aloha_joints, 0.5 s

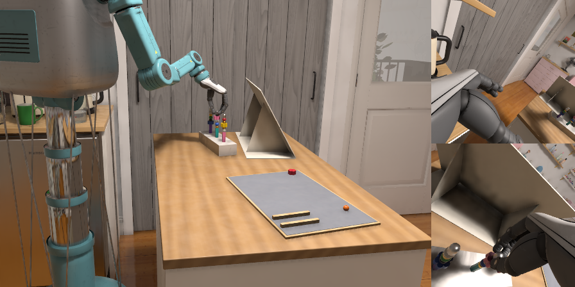R joints 6 18 3 95 -18 -93 74, 390 -451 157, -1 0 -100, 17 -98 0, 8, tips 15 35 125, 24 58 126, 6 59 126. L joints -19 29 20 111 96 -67 12, 326 252 299, -8 -92 -37, -99 4 12, 96, tips 15 12 123, 21 -106 124, 4 -106 125. Torso joints 585. Base. Camera -1132 -957 463, 91 31 -27, 32 -95 2
[-0.334, 0.508, 0.351, 1.932, 1.671, -1.176, 0.203, 1.00, 0.015, 0.012, 0.123, 0.021, -0.106, 0.124, 0.004, -0.106, 0.125, 0.106, 0.321, 0.047, 1.657, -0.311, -1.618, 1.297, 0.09, 0.015, 0.035, 0.125, 0.024, 0.058, 0.126, 0.006, 0.059, 0.126, 0.585, 0.000, 0.000, 0.000]

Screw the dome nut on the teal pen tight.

[-0.332, 0.509, 0.350, 1.929, 1.671, -1.176, 0.203, 1.00, 0.015, 0.012, 0.123, 0.021, -0.106, 0.124, 0.004, -0.106, 0.125, 0.202, 0.253, 0.077, 1.550, -0.417, -1.725, 1.444, 0.00, 0.016, 0.047, 0.121, 0.023, 0.052, 0.123, 0.006, 0.054, 0.123, 0.585, 0.000, 0.000, 0.000]
